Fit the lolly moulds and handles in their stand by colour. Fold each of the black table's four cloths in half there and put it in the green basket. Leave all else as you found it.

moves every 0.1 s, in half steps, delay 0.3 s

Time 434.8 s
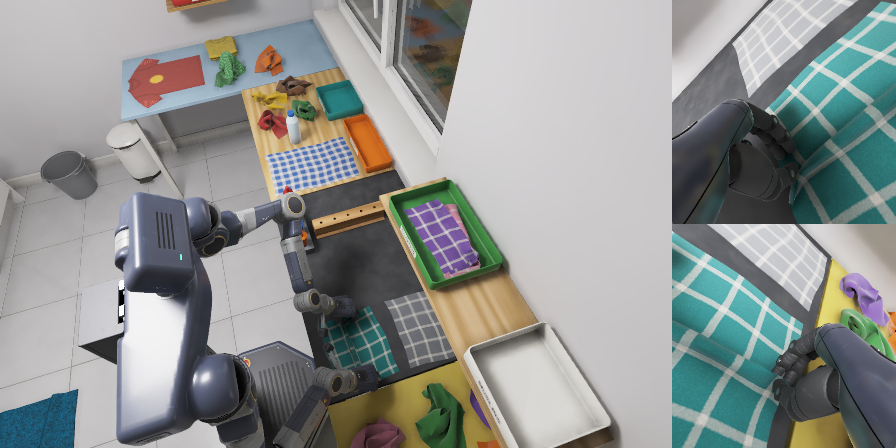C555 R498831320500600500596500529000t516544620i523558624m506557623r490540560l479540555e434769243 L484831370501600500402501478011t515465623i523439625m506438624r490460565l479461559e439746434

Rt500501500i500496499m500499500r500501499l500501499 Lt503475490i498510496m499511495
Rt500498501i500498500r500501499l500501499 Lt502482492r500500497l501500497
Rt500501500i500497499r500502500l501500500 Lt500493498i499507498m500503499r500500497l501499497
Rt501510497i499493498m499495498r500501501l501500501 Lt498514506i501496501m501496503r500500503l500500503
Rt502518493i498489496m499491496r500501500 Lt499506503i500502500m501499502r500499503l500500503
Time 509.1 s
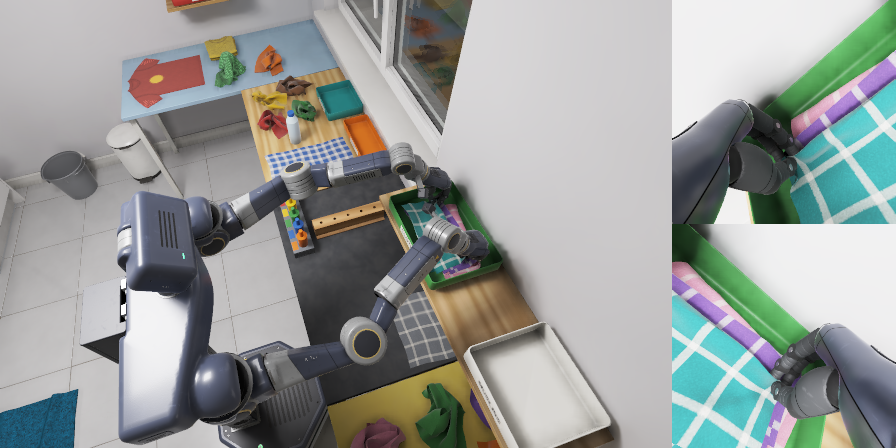C555 R571741383503600501593497538000t516542623i524555625m507553624r490543556l478541551e495709313 L558741433504600501402504479000t516458623i524446625m506447624r490457556l478458551e454710431

R500500498502500496500 L502500500502500494500i497509497e500498502
R498498498502500496500t500510496i498492497m499495497r500499502l500499501 L500500498502500494500t501490496i498507498m500505498r500501502l500501501
R498498498502500496500t499500500i499499499m499501500r500498506l501499503 L498498498502500494500t500499500i499501500m500499500r500501504l501502505
R498498498502500496500t499494502i500503500m500505501r500497507l501498507 L498496498502500494500t499504501i500497500m501496501r500502508l501503506
R500498498502500494500t499491502i500505500m500507501r500499507l500499505 L498496498502500494500t499506501i499495500m501494501r500501505l501502507
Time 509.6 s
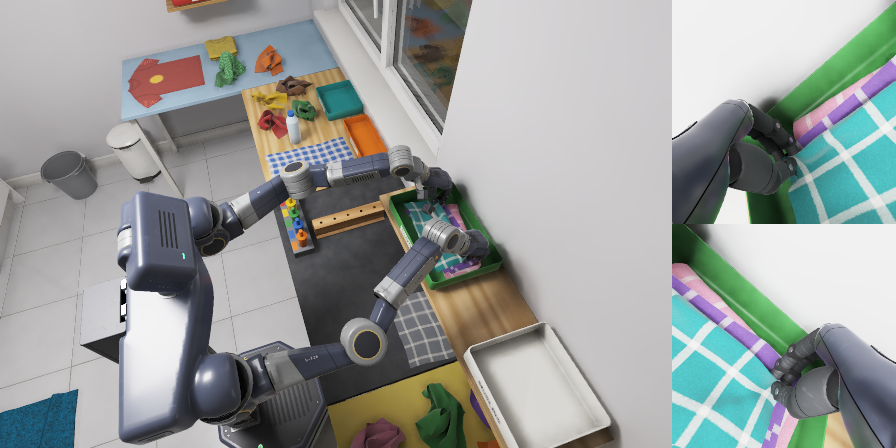C555 R572741383507600502592493538000t516542623i524555625m507553624r490542556l478541551e495710313 L560741433510599503403510479000t516458623i524446625m506447624r490457556l478458551e452711433

R500496498502500494500t499491502i501505500m500507501l500499503 L498498498502500494500t499507501
R500498498502500496500i500504500m500504500r500501503l500500502 L500498498502500494500i500496500m500497500r500500502l500500502
R500498498502500496500m500502500r500500502e500498496 L500498498502500494500l500500501
R498498498502500494500t500498500i500503500m500502500l500500502e502500494 L498498498502500494500i500498500m500498500r500500502
R498496498502500494500e502500496 L498498498502500494500t500501500r500500502
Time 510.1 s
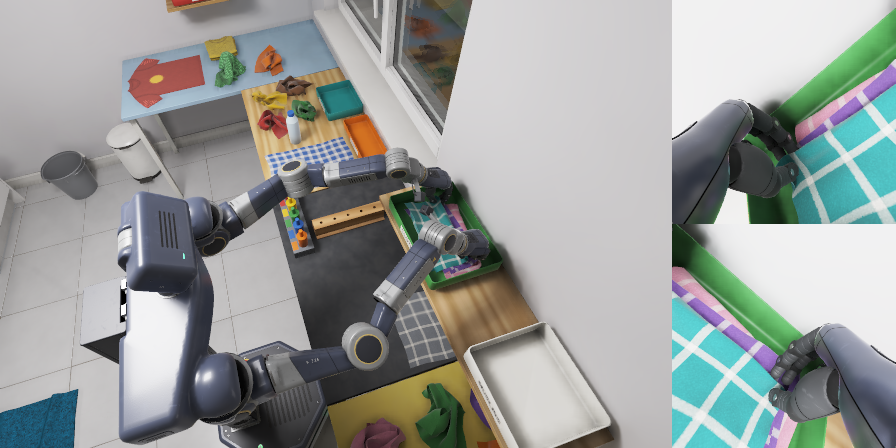C555 R573740384511599503592489538011t515533625i524560625m506560626r490540564l478539557e496712311 L560741433515599504403516479008t515465624i523442625m507441625r490459563l479461559e451712435

R500498500502500494500t500497500i500503500m500503500 L498496498502500494500t500502500i500498500m500498500
R500498498502500496500 L498498498502500496500r500501501
R500498498502500496500t500497500i500503500m500503500 L500498498504500496500t500502500i500498500m500498500
R500498498502500494500 L500498496504500494500
R500496498502500494500t500497500i500503500m500503500 L500496496502500494500t500503500i500498500m500498500
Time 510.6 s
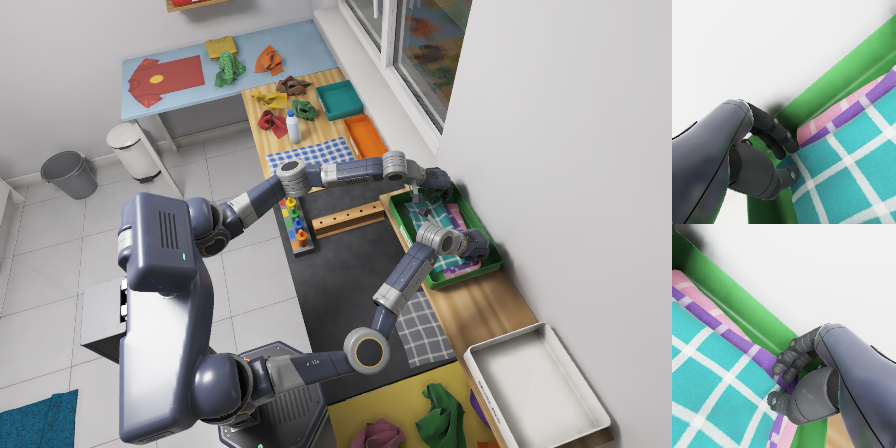C555 R574740384516599504591484537018t515530625i524563625m506564625r490540566l478539559e496712309 L561740434520598506404521480013t515467624i524439625m507439625r490459566l478461559e449714437

R498488498502500496500i500503500 L498488498500500496500
R498478498502500496500t500497500i500503500m500503500 L496478498500500496500t500503500i500497500m500497500
R496472498502500496500 L496472498502500496500i500498500
R492470496502500496500t500497500i500502500m500503500 L492470496t501503500i500497500m500497500
R482468491500500500500i500502500 L480468493500500504500
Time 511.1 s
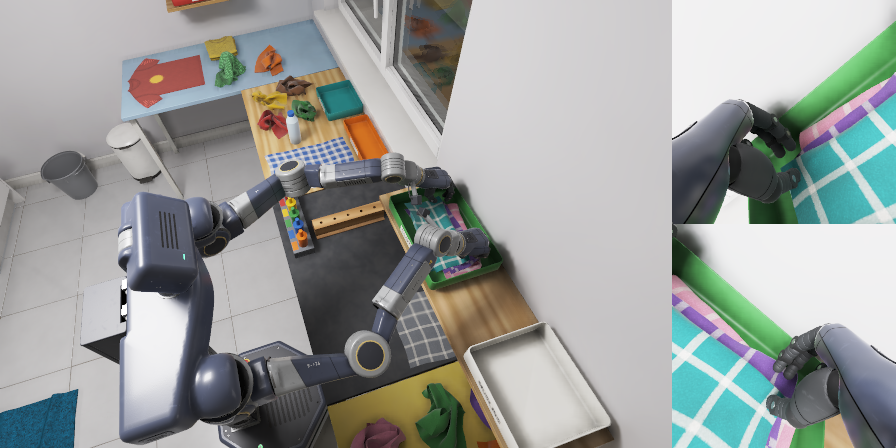C555 R574739384520598506590479537026t515527625i524567625m506567625r490540566l478539559e497713307 L562739434525597507405526480019t514470624i524436625m507436625r490460566l478461559e448715438

R469468487498500504500t501498500i500502500m500502500 L465468488498500508500t500504500i500496500m500496500
R459470486498500508500 L455468482496500510500e489478513
R453472484498500510500t500498500i500502500m500501500 L449470482495500512500t500503500i500496500m500496500e487476513
R451472484496500510500m500501500 L447472483495500512500t500503500
R453474484496500510500m500501500 L447474483497500512500t500503500i500497500m500497500
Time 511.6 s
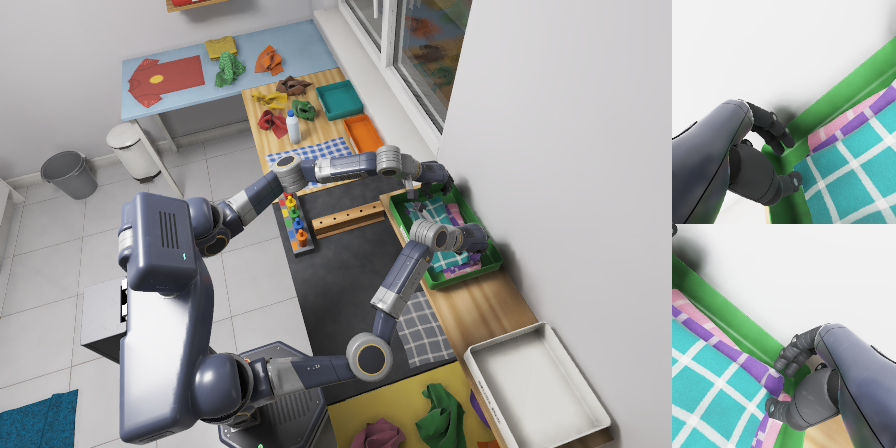C555 R569730383519598506591480537032t515523625i524571625m506571626r490540566l478539559e498710304 L555730432521597507405522480029t515475624i524431625m507431625r490460566l478461559e446710441

R461478486496500510500 L455476484497500512500
R469482489 L465482488498500510500
R482490495498500504500 L482490491498500506500
hold
L498498498
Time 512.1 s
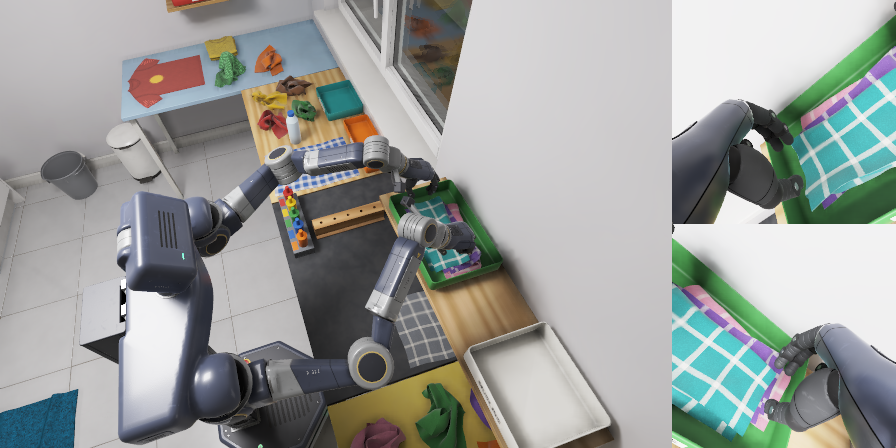C555 R558724380511599503592488537035t515522625i524572625m506572626r490540566l478539559e498708301 L543724428512599503403512479036t515478624i524428625m507427625r490460566l478461559e442706444

hold
R494498496t500497500i500502500m500502500 L494496496t500502500i500498500m500498500
R477492489 L478492491
R459488480i500503500m500503500 L457488486t500504500i500497500m500497500
R442484471t500496500i500504500m500504500e504502464 L439484479t500504500i500497500m500497500e471496523
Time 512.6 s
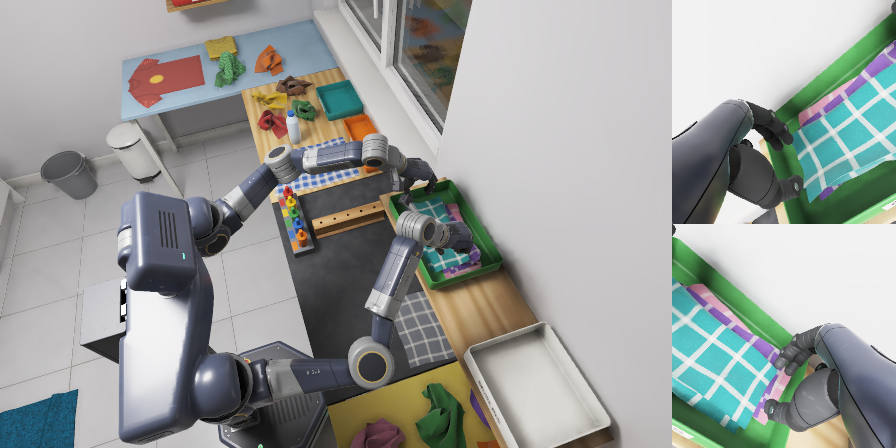C555 R557724379510599503592490537035t515522625i524572625m506572626r490540566l478539559e498707301 L542724427510599503403510479036t515478624i524427625m507427625r490460566l478461559e442706444

R430484465i500503500e504500460 L429484471t500504500i500497500m500497500e465496526
R422488454500500500500t500495500i500505500m500505500e504508452 L422488458t500505500i500496500m500496500e465500524
R417494444502502500500t500497500i500502500m500502500e503514446 L417494448500500498500e469502520
R417500438t500495500i500505500m500505500 L417500440t501505500i500495500m500495500e475504515
R417506436500502498500t500497500i500503500m500503500 L417506436500500498500e477502513
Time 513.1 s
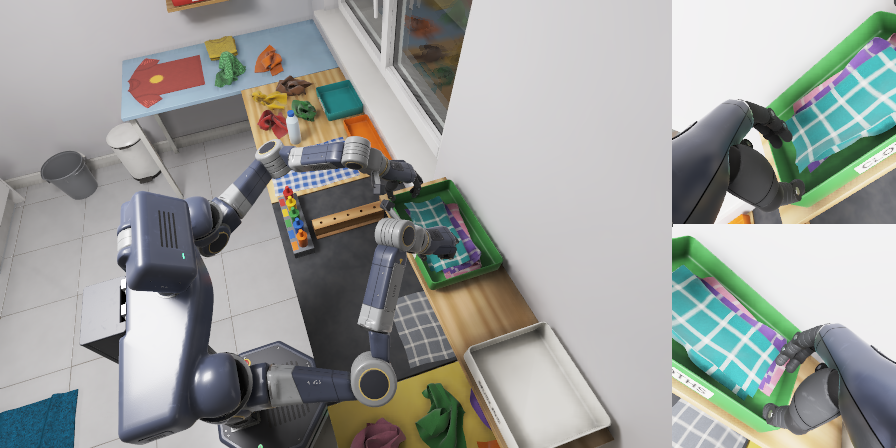C555 R543720373511599503592489537045t515517625i524577625m506577626r490540566l478539559e499707293 L528721422511599503403511479045t514483624i524423625m507423625r490460566l478461559e435705449

R423520434500504498500t500495500i500505500m500505500 L423520436t500504500i500495500m500495500
R431536433i500503500 L431536435502500500500t500503500
R449560440500502500500t501496500i500503500m500503500 L451560440502500500500t500503500i500497500
R469580447500502500500 L471580447
R488592457500504500500e473564443 L490592458500500500500e510544496
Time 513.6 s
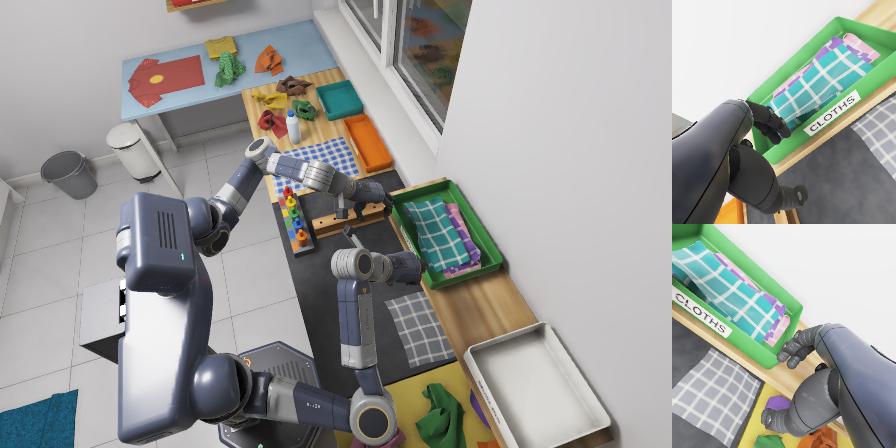C555 R520725354514599504593486535059t514510625i524584625m507584626r490540566l478539559e498715274 L505725405514599504403514479059t515490624i524416625m507416625r490460566l478461559e427707454

R498598466i500501500m500501500e467562446 L500596466500500498500t500501500m500499500e510544494
R502600468500502500500e461566450 L504598468e509550490
R502598468e455566450 L505600470e511552485
R502598468502502500500e452560452 L505598470e509552484
R503598470502502498500e446556457 L505598470500500498500i500499500e509554482
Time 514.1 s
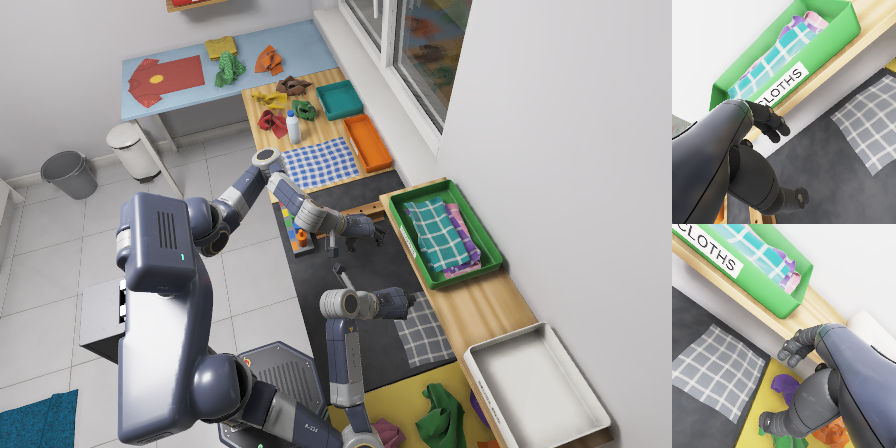C555 R517750343515599504593485532063t515508625i524586625m507586626r490540566l478539559e490733260 L502749394515599505404515479062t515492624i524415625m507414625r490460566l478461559e430719452

R505598470500502498500e444554461 L507598470e509554478
R505598470500502498500e442548465 L507598472500500498500e509552476
R507598470e442542469 L509598474e509550474
R511596471502502500500i500501500m500501500e449536474 L513598473t500501500m499499500e507548470
R521594477500504502500e461528488 L523594481e511544469
